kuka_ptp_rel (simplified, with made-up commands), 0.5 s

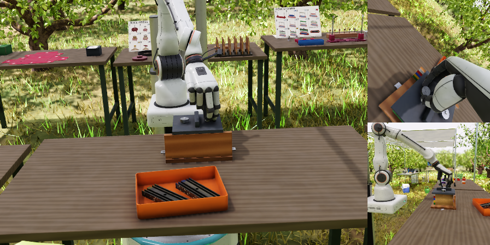R joints -16 -8 130 -5 24 -7, 527 162 143, 0 0 -100, 96 29 0, 21, tips 20 42 177, 34 86 178, 9 83 178, -14 61 80, -31 59 72. Torso joints 482. Base. Camera 2033 119 667, -94 -3 -34, -2 100 -5

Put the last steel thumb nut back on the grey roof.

PTP_REL {A1 -0.43, A2 -0.22, A3 -0.03, A4 -2.76, A5 0.35, A6 3.87}
GRIP(28.3)
SET_thumb({thumb_x -3.5, thumb_y -14.6, thumb_z 2.9})
SET_index({index_x 1.6, index_y 12.1, index_z 2.7})
SET_middle({middle_x 0.1, middle_y 8.9, middle_z 2.1})
